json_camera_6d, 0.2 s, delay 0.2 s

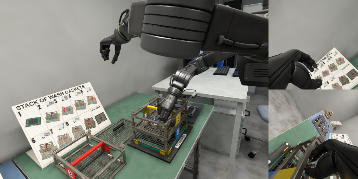R 138 137 690, -18 89 41, -60 24 -77, 21, tips 12 22 104, 20 55 106, 5 56 106, -8 35 50, -18 34 45. L -101 -124 629, -23 83 50, 77 47 -43, 26, tips 12 -20 105, 20 -59 105, 5 -58 105, -9 -34 56, -18 -33 50. Base. Camera 502, -8 -95 -31
{"right": {"position": [0.138, 0.137, 0.690], "rotation": [0.783, 0.384, -0.489, -0.595, 0.237, -0.768], "gripper": 0.021, "thumb": [0.012, 0.022, 0.104], "index": [0.020, 0.055, 0.106], "middle": [0.005, 0.056, 0.106], "ring": [-0.008, 0.035, 0.050], "little": [-0.018, 0.034, 0.045]}, "left": {"position": [-0.101, -0.124, 0.629], "rotation": [0.594, -0.292, 0.749, 0.772, 0.470, -0.428], "gripper": 0.026, "thumb": [0.012, -0.020, 0.105], "index": [0.020, -0.059, 0.105], "middle": [0.005, -0.058, 0.105], "ring": [-0.009, -0.034, 0.056], "little": [-0.018, -0.033, 0.050]}, "base": [0.000, 0.000, 0.000]}

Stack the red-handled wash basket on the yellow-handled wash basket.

{"right": {"position": [0.136, 0.098, 0.683], "rotation": [0.782, 0.389, -0.487, -0.595, 0.233, -0.769], "gripper": 0.021, "thumb": [0.012, 0.023, 0.105], "index": [0.020, 0.056, 0.106], "middle": [0.005, 0.056, 0.106], "ring": [-0.008, 0.034, 0.055], "little": [-0.018, 0.033, 0.050]}, "left": {"position": [-0.101, -0.124, 0.629], "rotation": [0.594, -0.292, 0.750, 0.772, 0.470, -0.429], "gripper": 0.026, "thumb": [0.013, -0.020, 0.105], "index": [0.020, -0.060, 0.105], "middle": [0.005, -0.058, 0.105], "ring": [-0.009, -0.034, 0.056], "little": [-0.017, -0.033, 0.050]}, "base": [0.000, 0.000, 0.000]}
